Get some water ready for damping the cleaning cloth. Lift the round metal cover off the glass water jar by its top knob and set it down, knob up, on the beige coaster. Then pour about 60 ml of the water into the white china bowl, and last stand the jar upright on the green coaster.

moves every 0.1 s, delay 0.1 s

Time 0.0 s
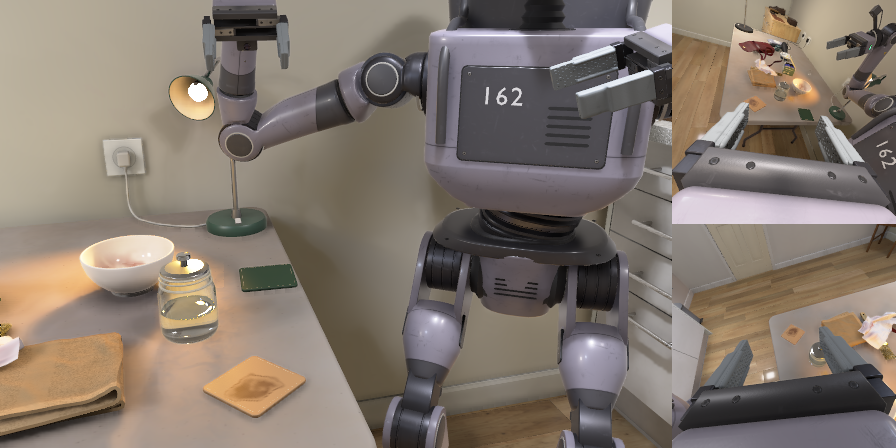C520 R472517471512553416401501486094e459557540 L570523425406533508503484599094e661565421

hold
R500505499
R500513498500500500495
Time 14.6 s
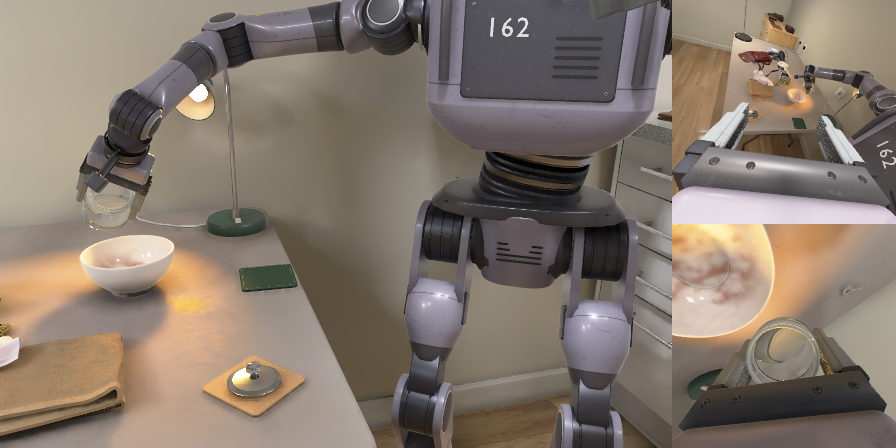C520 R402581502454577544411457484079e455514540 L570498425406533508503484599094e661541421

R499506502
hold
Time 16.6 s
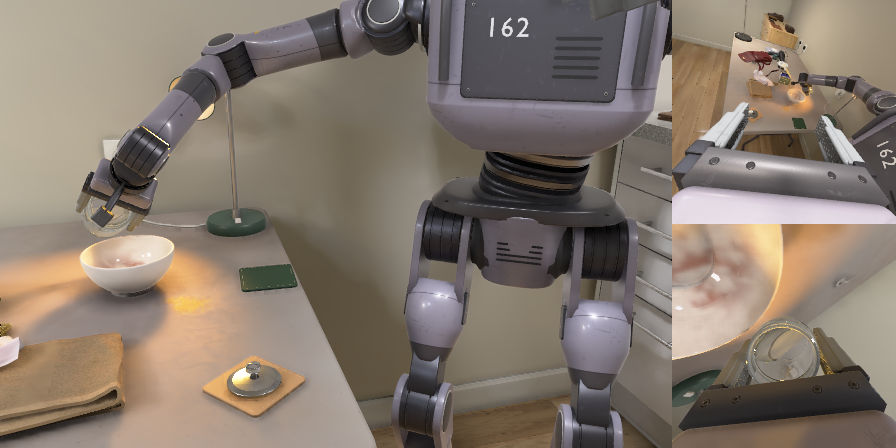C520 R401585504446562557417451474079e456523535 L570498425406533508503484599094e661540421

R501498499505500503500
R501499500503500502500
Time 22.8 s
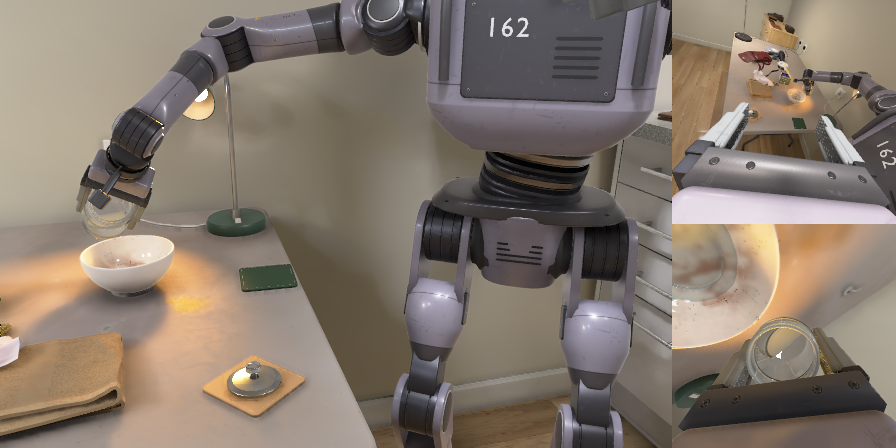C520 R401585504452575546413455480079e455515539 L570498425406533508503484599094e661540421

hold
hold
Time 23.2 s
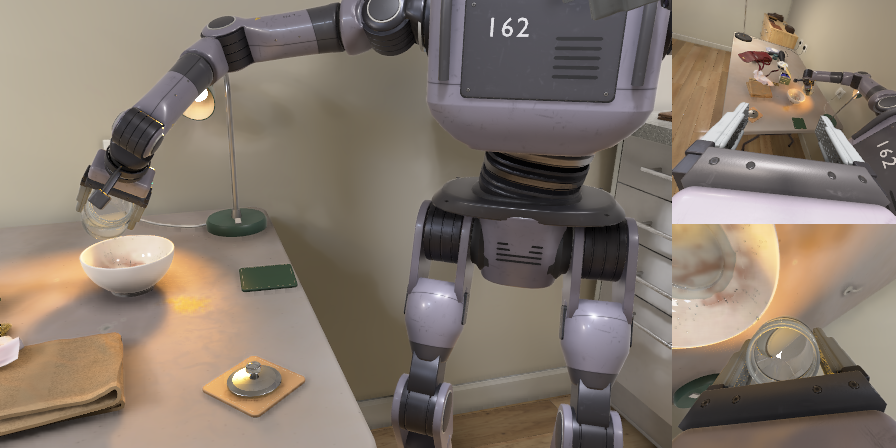C520 R401585504452575546413455480079e455515539 L570498425406533508503484599094e661540421

hold
hold
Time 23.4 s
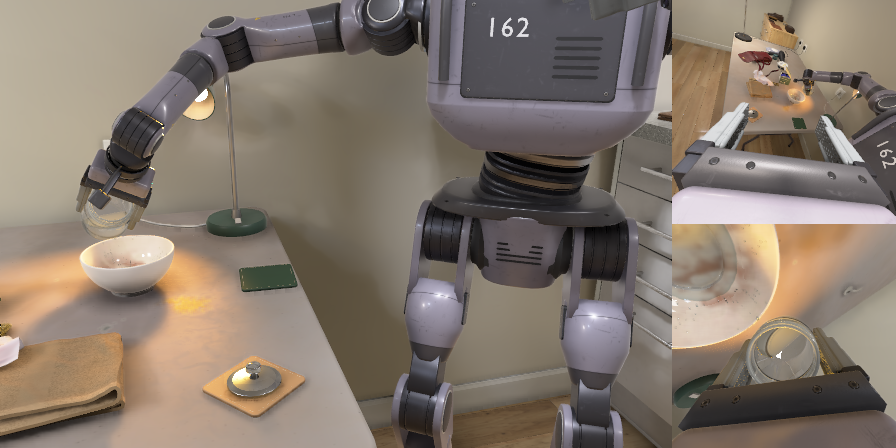C520 R401585504452575546413455480079e455515539 L570498425406533508503484599094e661540421

R502493500499500499500
R505487499498499497500
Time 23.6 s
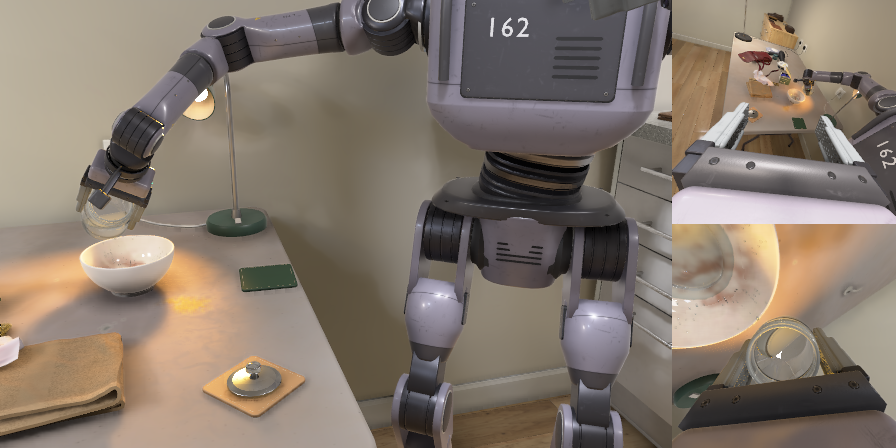C520 R401585504452575546413455480079e455515539 L570498425406533508503484599094e661540421

R513483498495498495500
R522483495493497493500
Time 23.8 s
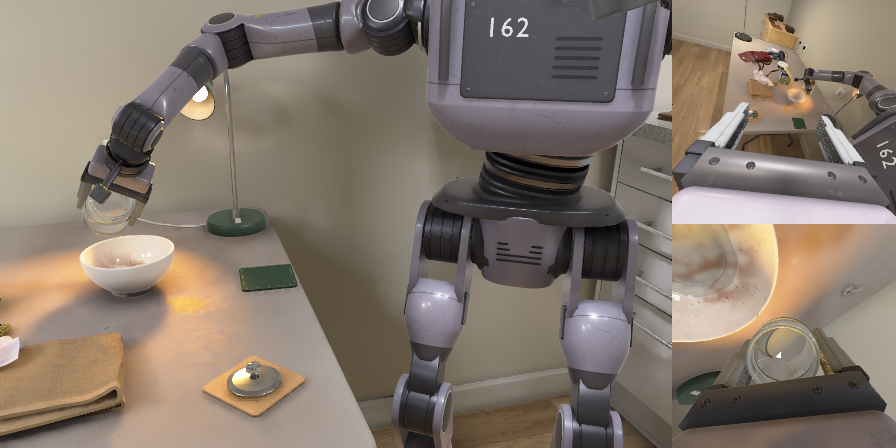C520 R402582504453576544412457481079e455513540 L570498425406533508503484599094e661540421

R531484494491496492500
R539488493489496490500
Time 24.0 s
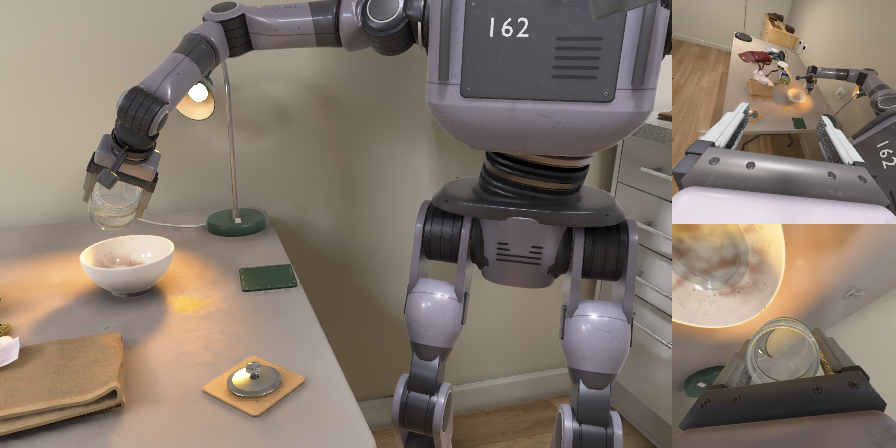C520 R406579503456581539410460481079e455507544 L570498425406533508503484599094e661540421

R545493493487496488500e509471520
R547496492487495488500
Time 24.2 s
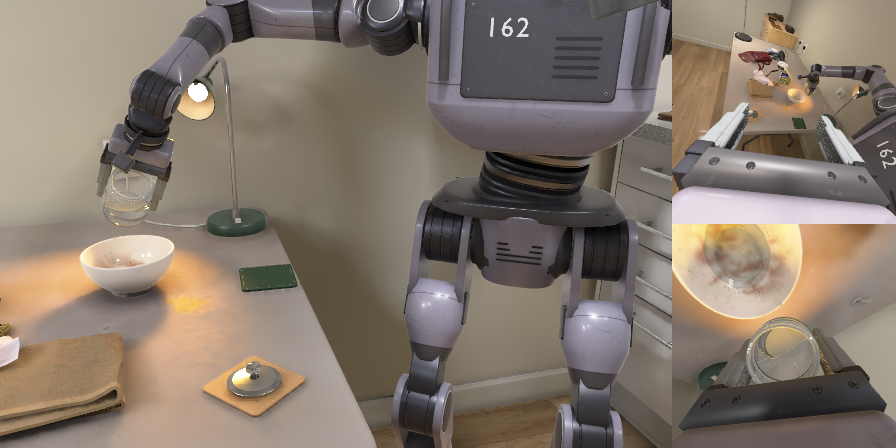C520 R414576501461587530408465481079e457500548 L570498425406533508503484599094e661541421

R546500491487495488500
R547502491487495488500
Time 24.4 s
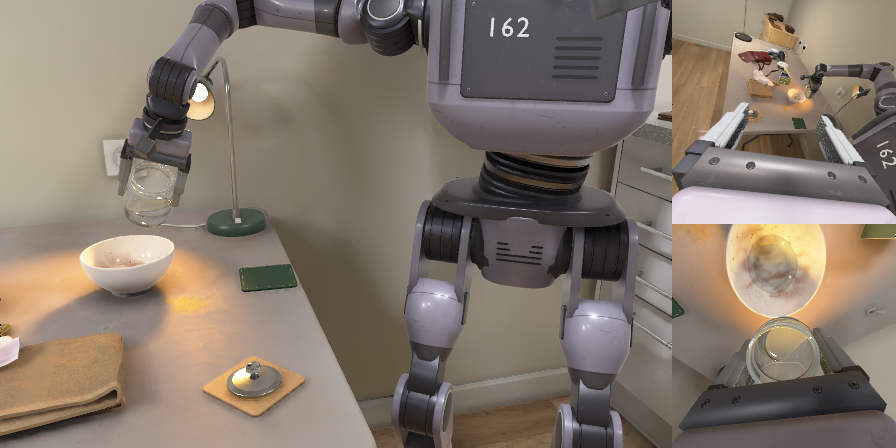C520 R427576499469594517406473480079e460492554 L570498425406533508503484599094e661541421

R547504491487495488500
R547506490487495488500
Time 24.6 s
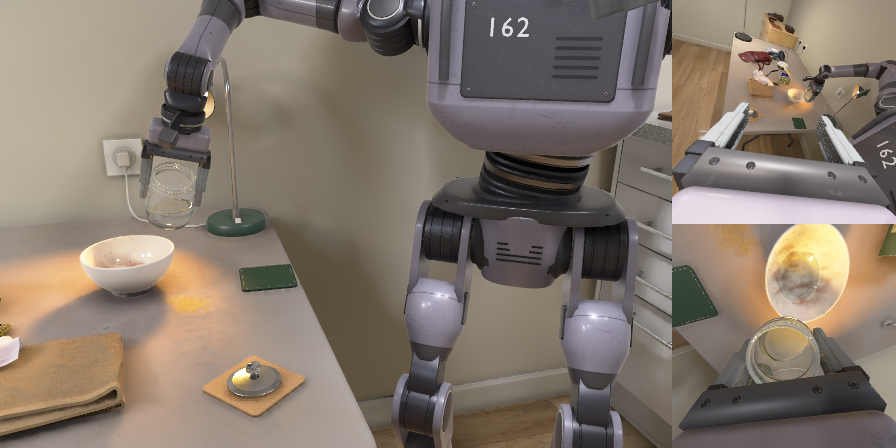C520 R434576498475596510405478479079e461490555 L570498425406533508503484599094e661541421

R546509490487495488500
R545511491487495488500
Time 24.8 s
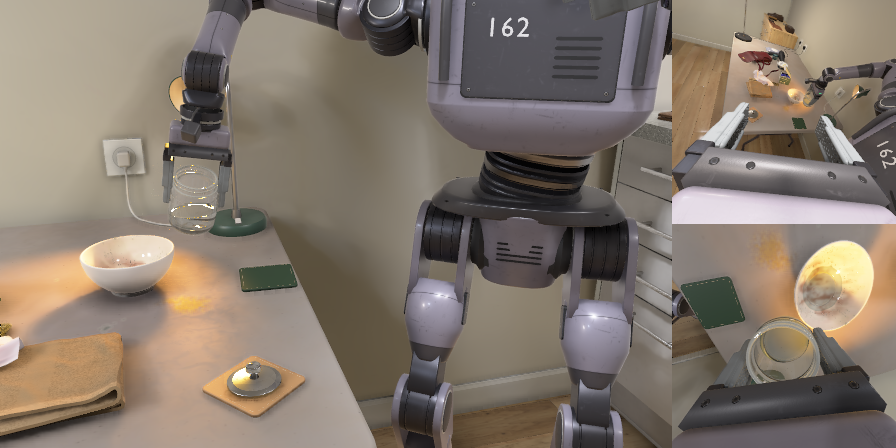C520 R444578496484599499404484477079e463487558 L570498425406533508503484599094e661541421

R544514491487495489500
R542517491488495489500
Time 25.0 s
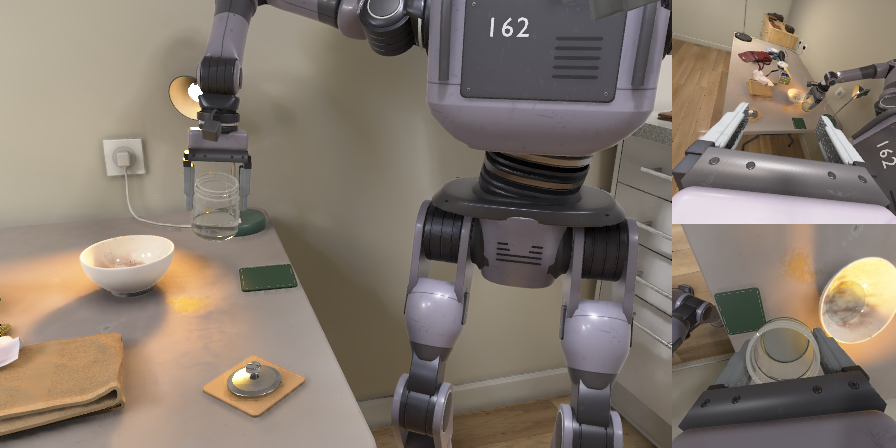C520 R453580494493599489404490475079e464486559 L570498425406533508503484599094e661541421

R538522493490496490500
R532526495492497493500
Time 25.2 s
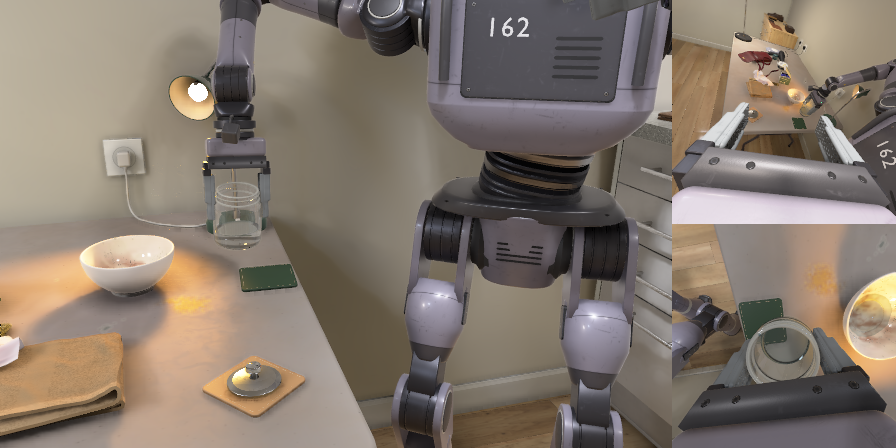C520 R462584492501598480404495472079e464486559 L570498425406533508503484599094e661540421

R522526497496498496500
R512522498
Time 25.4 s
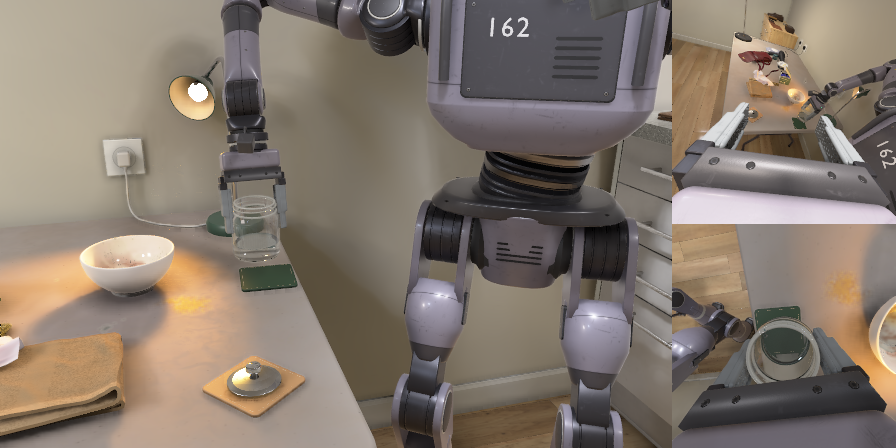C520 R469590491507596474405499470079e463488558 L570498425406533508503484599094e661540421

R505515499
R502509500
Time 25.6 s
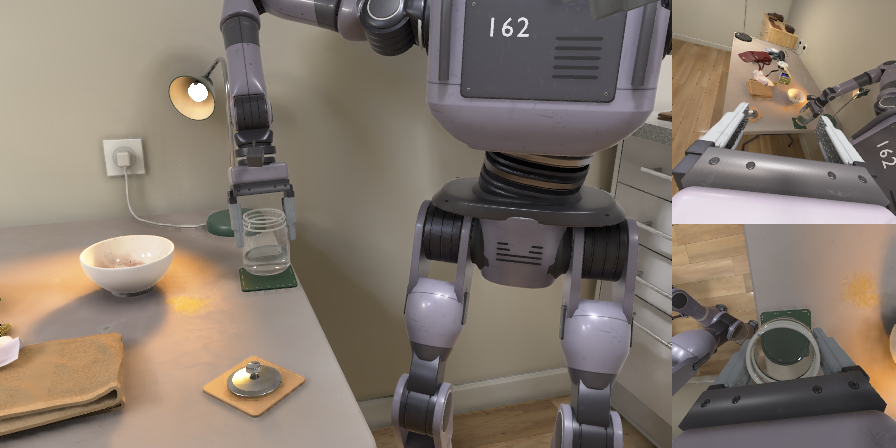C520 R472595490509596473405500469079e461492556 L570498425406533508503484599094e661540421

R500504500
hold
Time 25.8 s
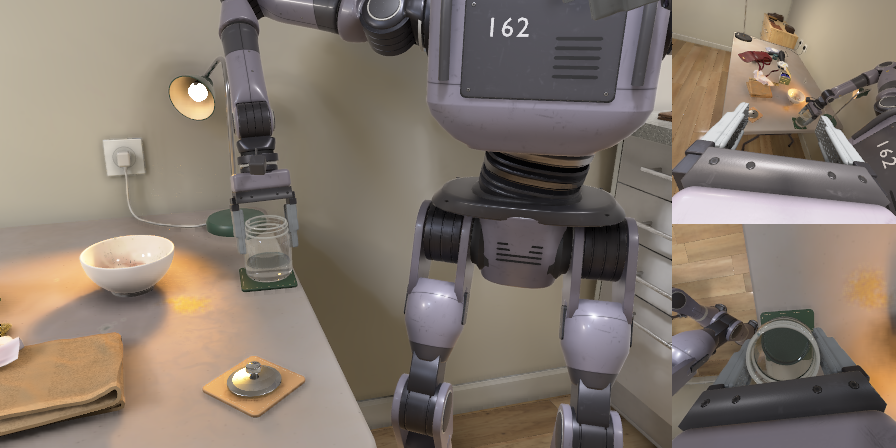C520 R473598490509596474405500469079e460494555 L570498425406533508503484599094e661540421

hold
hold
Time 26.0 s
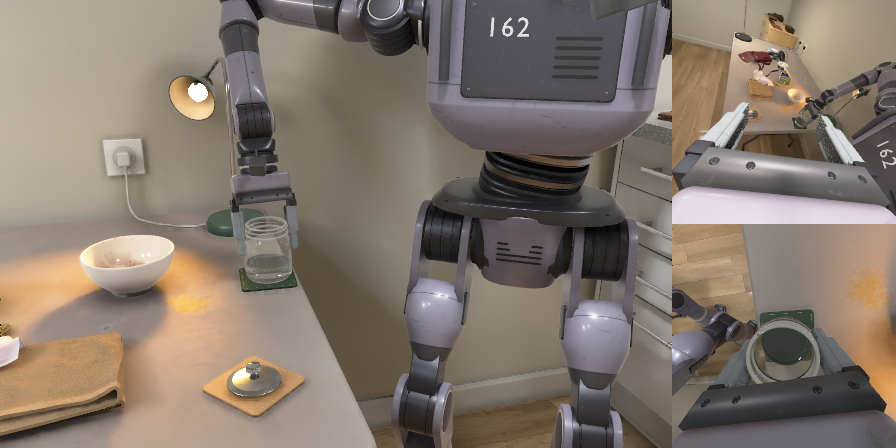C520 R473598490508596474405500469079e460494554 L570498425406533508503484599094e661540421

hold
hold
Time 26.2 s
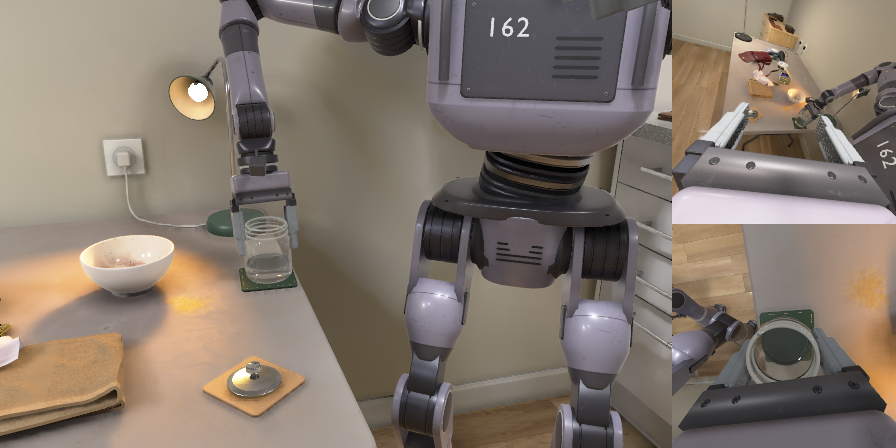C520 R473598490508596474405500469079e460494554 L570498425406533508503484599094e661540421

hold
hold
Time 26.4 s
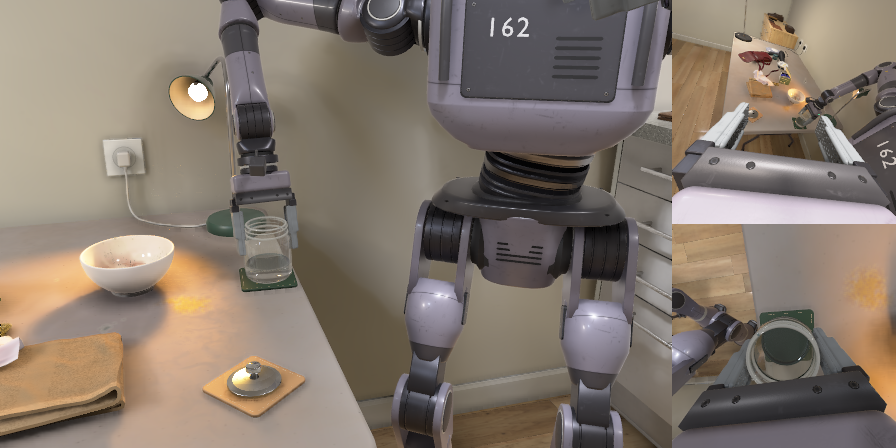C520 R473598490508596474405500469079e460494555 L570498425406533508503484599094e661541421

hold
hold
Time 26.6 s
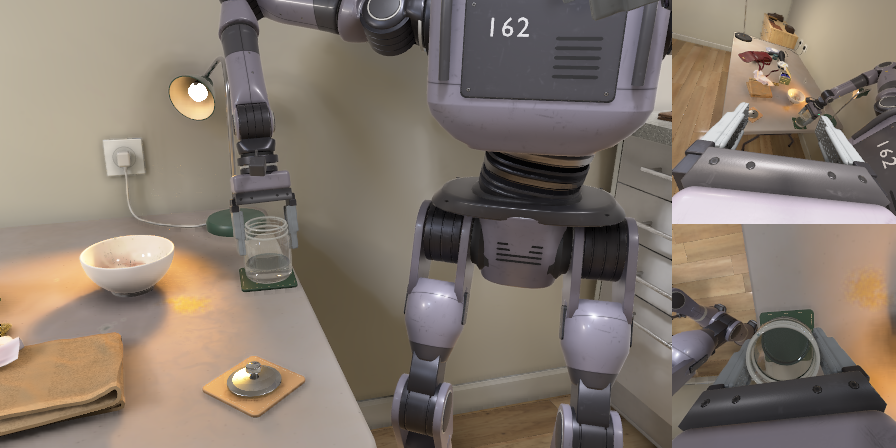C520 R473598490508596474405500469079e460494555 L570498425406533508503484599094e661541421

hold
hold
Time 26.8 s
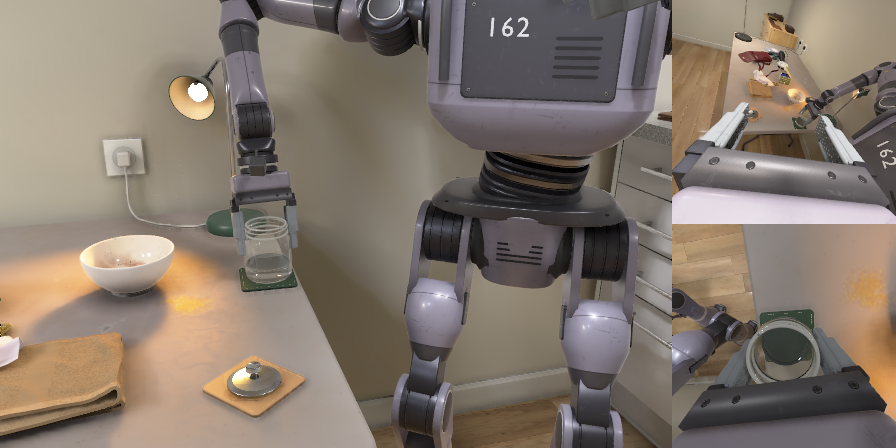C520 R473598490508596474405500469079e460494555 L570498425406533508503484599094e661540421

hold
hold
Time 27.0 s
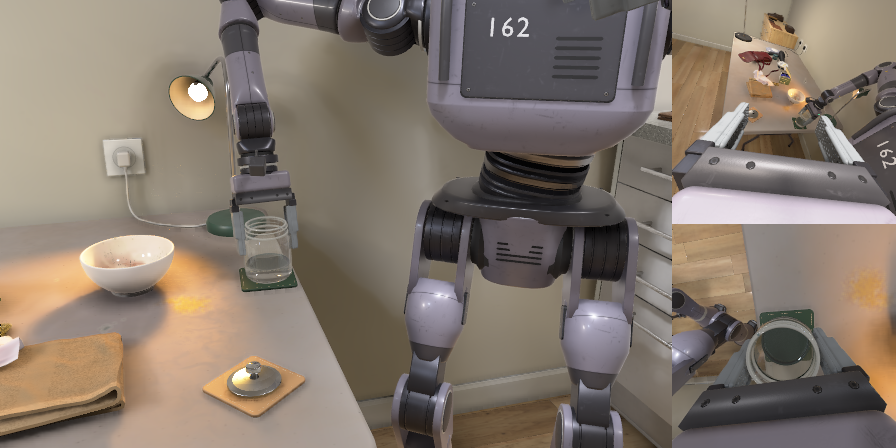C520 R473598490508596474405500469079e460494555 L570498425406533508503484599094e661540421

hold
R501500500500500500515
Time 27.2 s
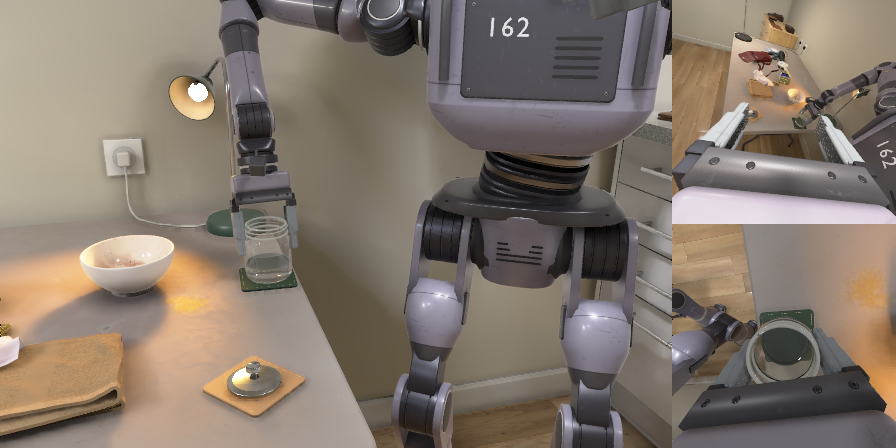C520 R473598490508596474405500469079e460494555 L570498425406533508503484599094e661540421

hold
hold
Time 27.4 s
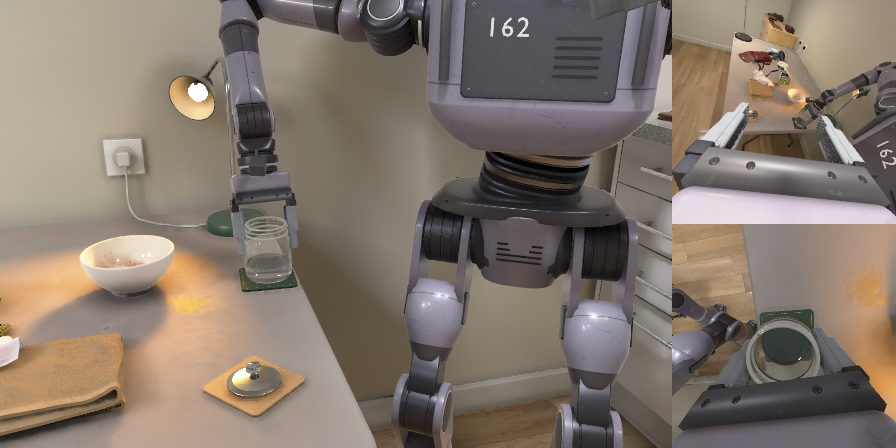C520 R473598490508596474405500469079e460494555 L570498425406533508503484599094e661540421

R500500500
hold
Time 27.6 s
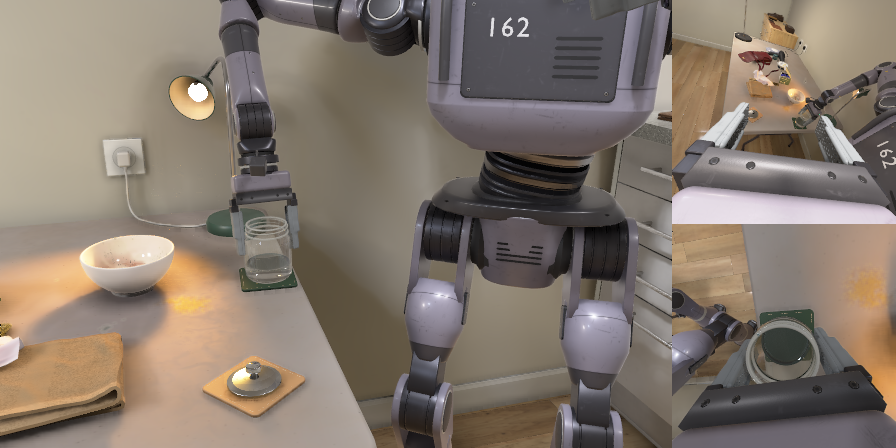C520 R473598490508596474405500469094e460494555 L570498425406533508503484599094e661540421

R499496501
R499489503
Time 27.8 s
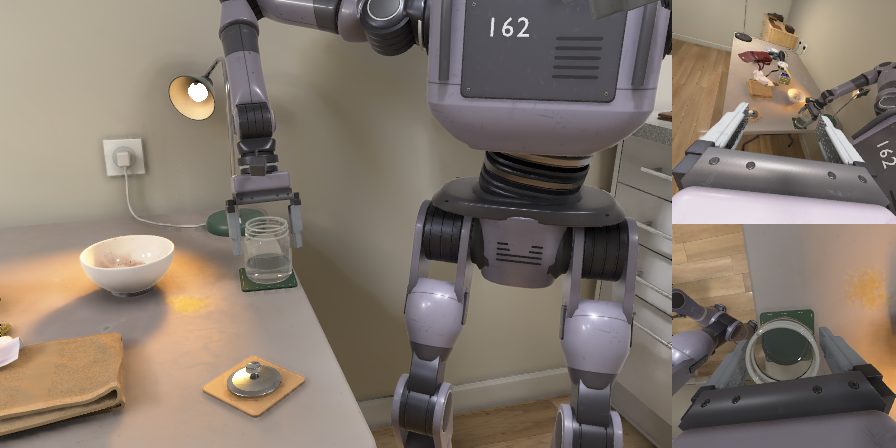C520 R473598490508596474405500469094e460494555 L570498425406533508503484599094e661540421

R498477507e511482514
R497465510e518473520
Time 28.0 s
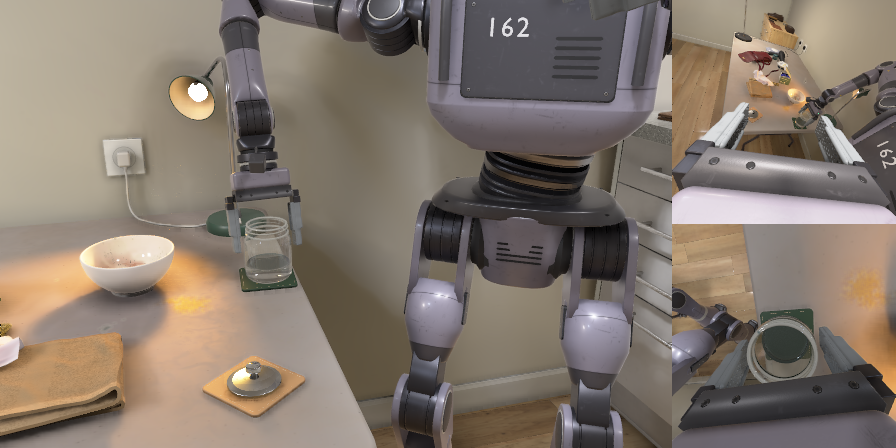C520 R473596491509596474405500469094e461492556 L570498425406533508503484599094e661540421

R497458512e524468523
R496458512
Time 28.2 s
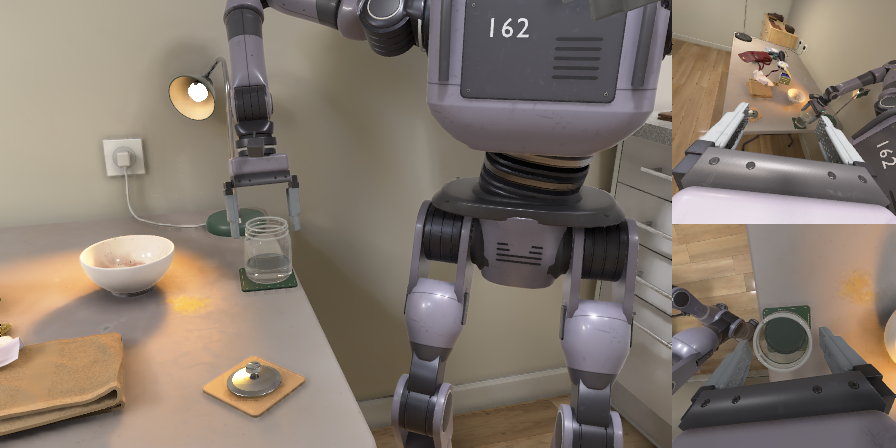C520 R472589493508596474405500469094e464486560 L570498425406533508503484599094e661541421

R497465510
R498474507
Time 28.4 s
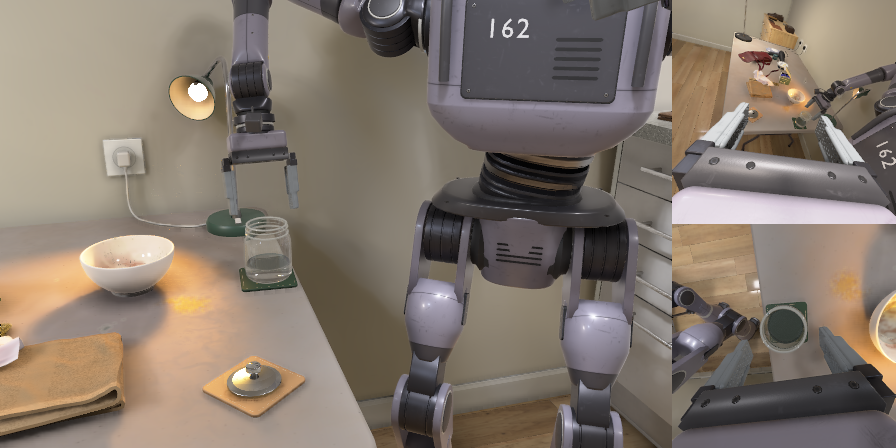C520 R471577496508596474405500469094e473477567 L570498425406533508503484599094e661541421

R499486504
hold
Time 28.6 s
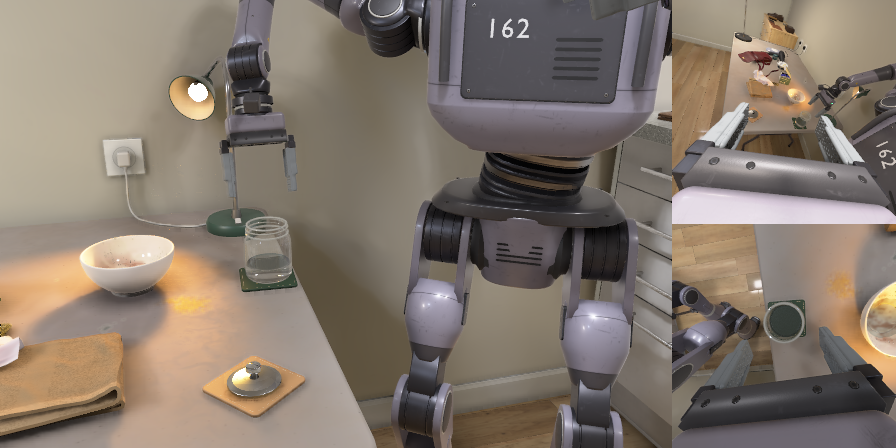C520 R471573497508596474405500469094e474476568 L570498425406533508503484599094e661541421

hold
R500500500
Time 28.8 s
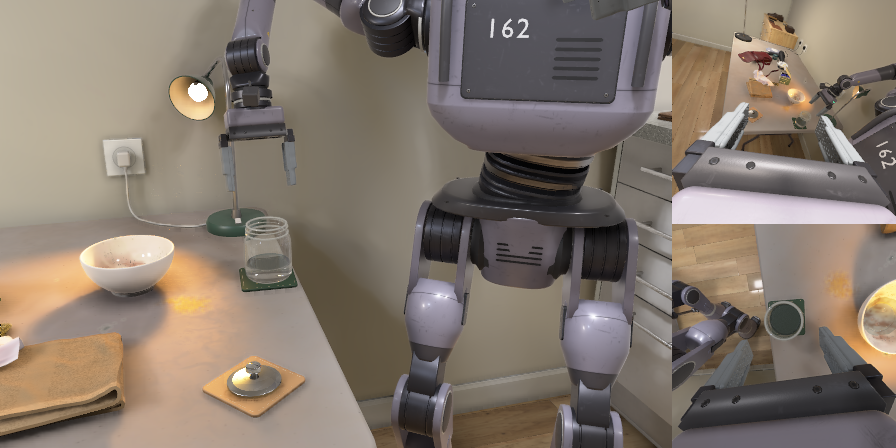C520 R471572498508596473405500469094e475475569 L570498425406533508503484599094e661541421

hold
hold
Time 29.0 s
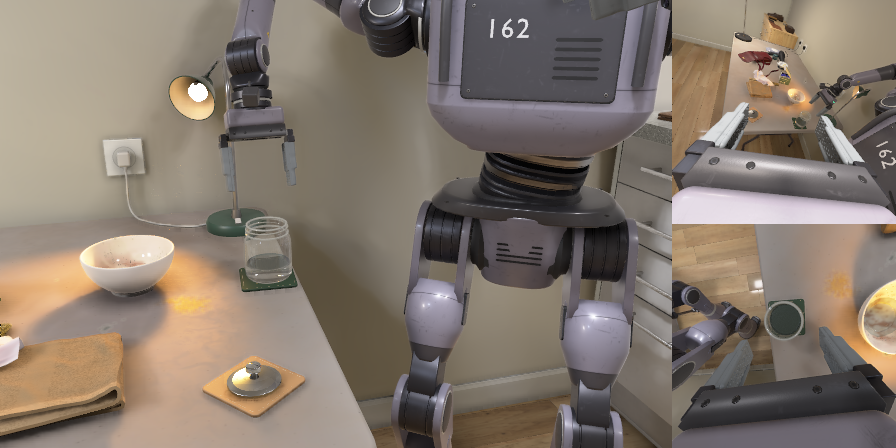C520 R471572498509596474405500469094e475475569 L570498425406533508503484599094e661541421

hold
hold
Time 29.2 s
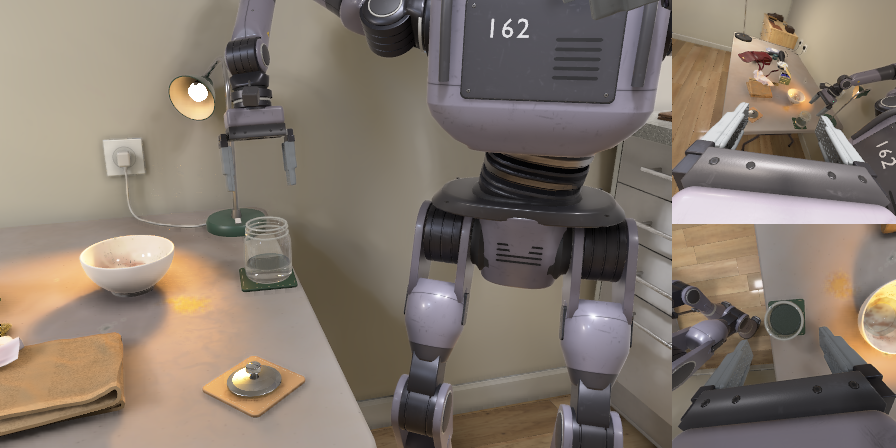C520 R471572498509596474405500469094e475475569 L570498425406533508503484599094e661541421

hold
hold
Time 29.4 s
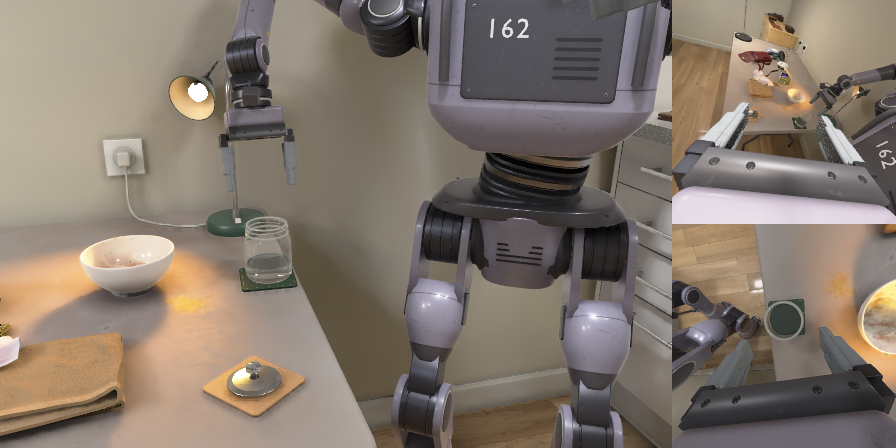C520 R471572498509596474405500469094e475475569 L570498425406533508503484599094e661541421

hold
hold
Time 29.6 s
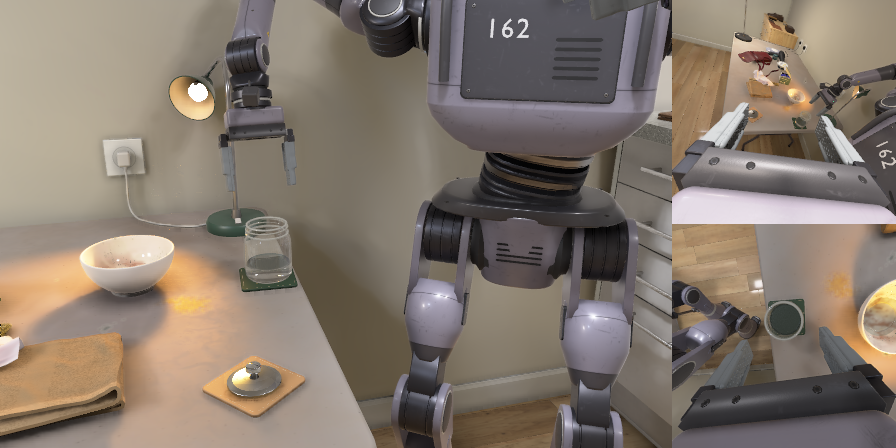C520 R471572498509596474405500469094e475475569 L570498425406533508503484599094e661541421

hold
hold
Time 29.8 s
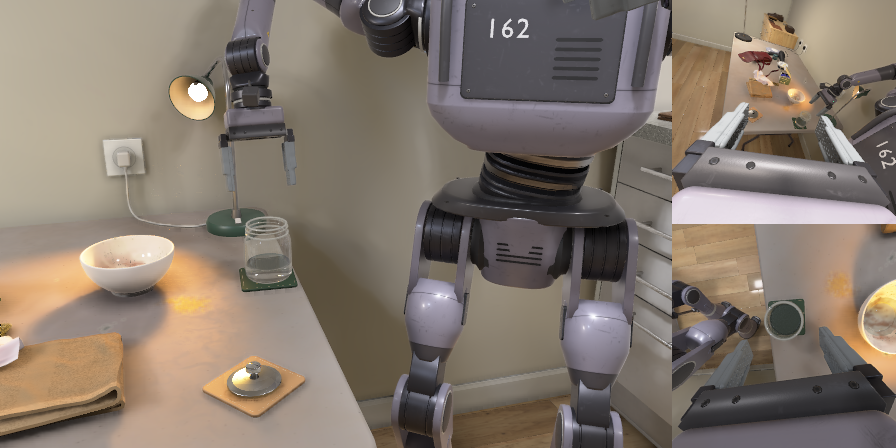C520 R471572498509596474405500469094e475475569 L570498425406533508503484599094e661541421

hold
hold
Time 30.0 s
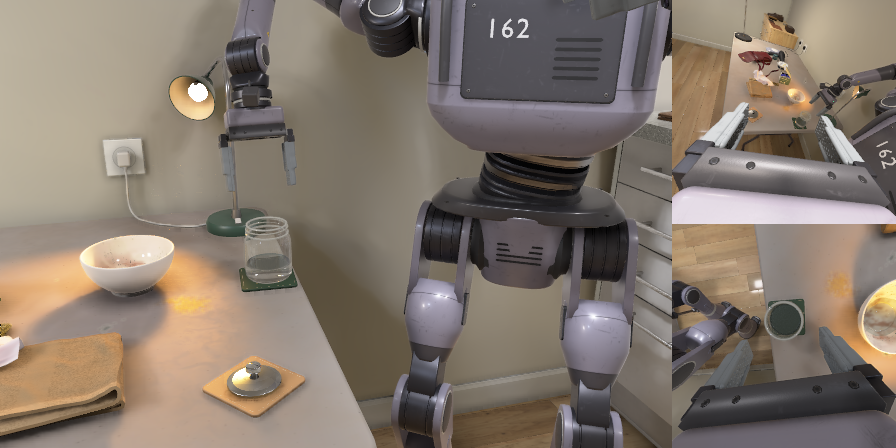C520 R471572498509596474405500469094e475475569 L570498425406533508503484599094e661541421

hold
hold
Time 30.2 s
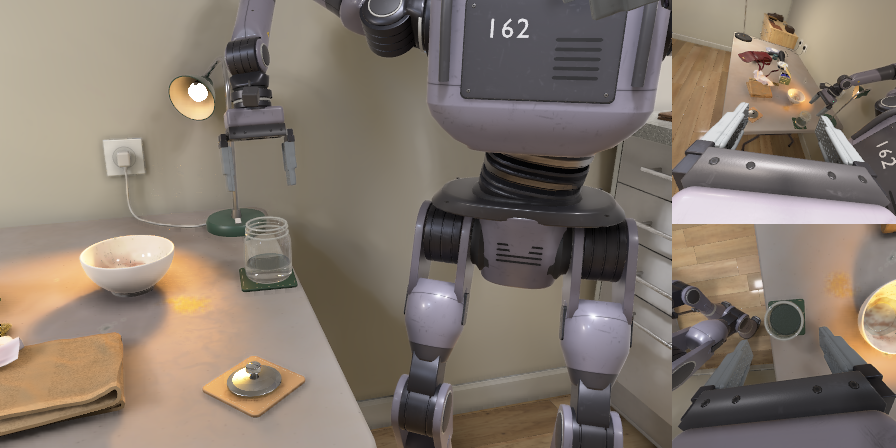C520 R471572498509596474405500469094e475475569 L570498425406533508503484599094e661541421

hold
hold
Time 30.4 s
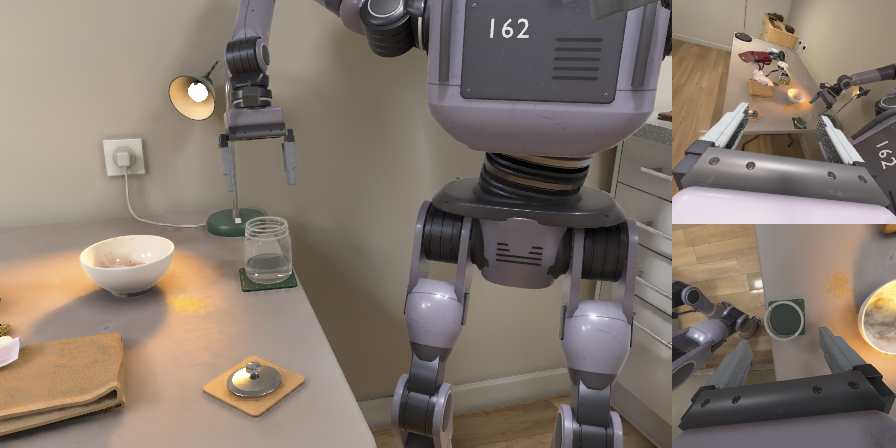C520 R471572498509596474405500469094e475475569 L570498425406533508503484599094e661541421

hold
hold
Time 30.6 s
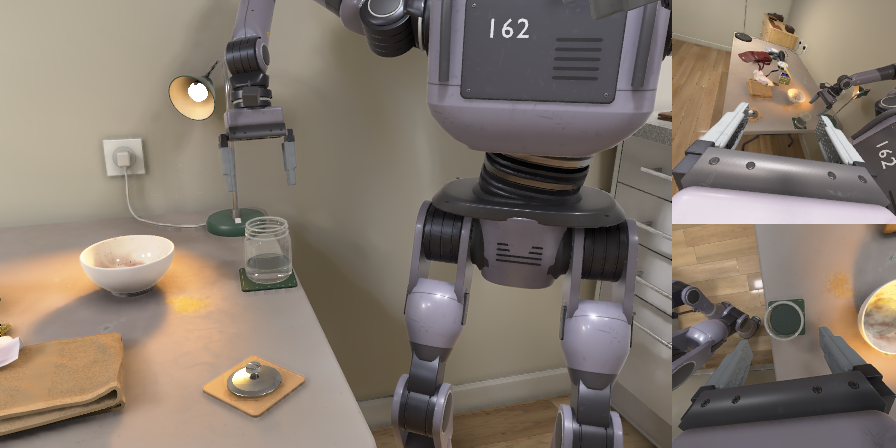C520 R471572498509596474405500469094e475475569 L570498425406533508503484599094e661541421

hold
hold
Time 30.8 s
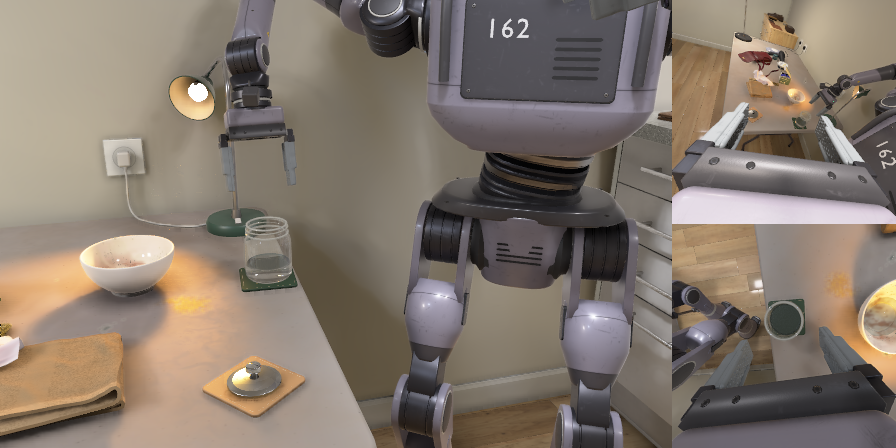C520 R471572498509596474405500469094e475475569 L570498425406533508503484599094e661541421

hold
hold
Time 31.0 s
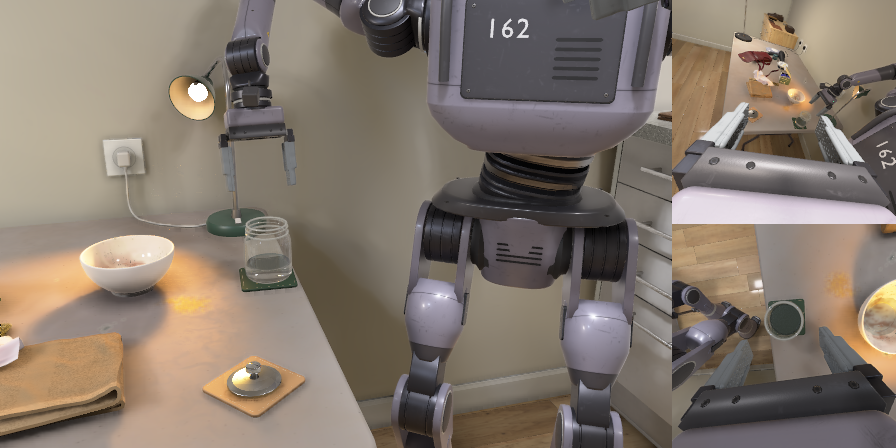C520 R471572498509596474405500469094e475475569 L570498425406533508503484599094e661541421

hold
hold
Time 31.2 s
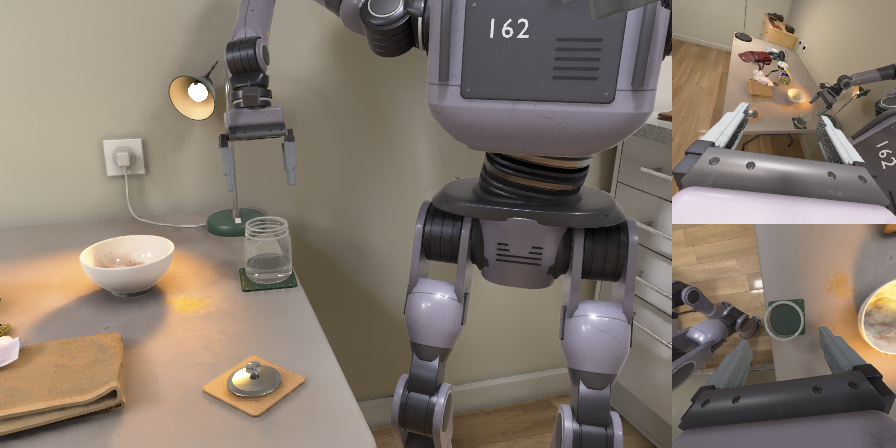C520 R471572498509596474405500469094e475475569 L570498425406533508503484599094e661541421

hold
hold
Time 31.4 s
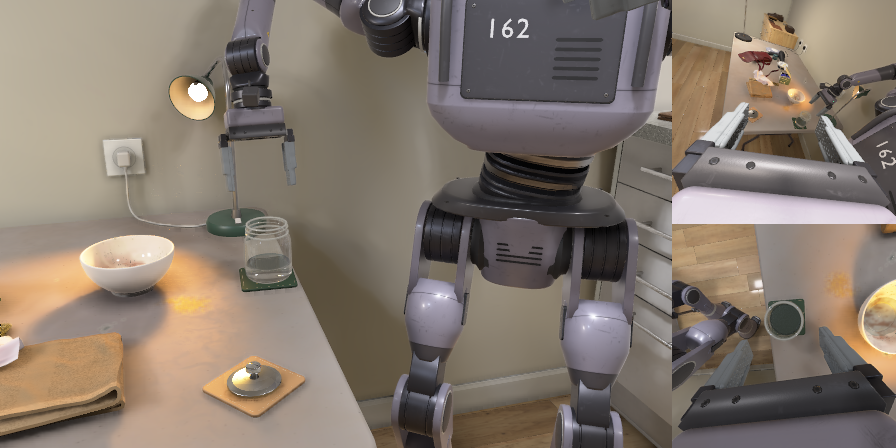C520 R471572498509596474405500469094e475475569 L570498425406533508503484599094e661541421

done
